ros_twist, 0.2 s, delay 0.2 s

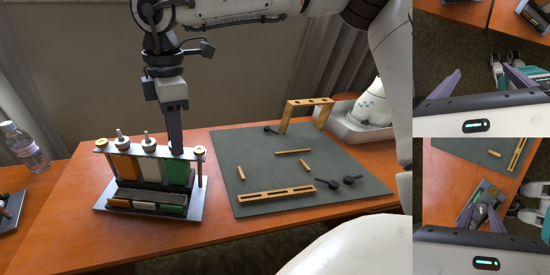R 454 -171 164, 0 0 -100, -97 24 0, 41. L 280 301 366, 0 0 -100, 0 -100 0, 128. Base. Head -34 37. Camera 142 -48 432, 66 -44 -61, -56 -83 0

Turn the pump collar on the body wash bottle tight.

right_twist: {linear: {x: 0.000, y: 0.000, z: 0.002}, angular: {x: 0.00, y: 0.00, z: 2.09}}
right_gripper: {position: 0.041}
left_twist: {linear: {x: 0.000, y: 0.000, z: 0.000}, angular: {x: 0.00, y: 0.00, z: 0.00}}
left_gripper: {position: 0.128}
cmd_vel: {linear: {x: 0.000, y: 0.000}, angular: {z: 0.00}}
head: {pan: 0.00, tilt: 0.00}
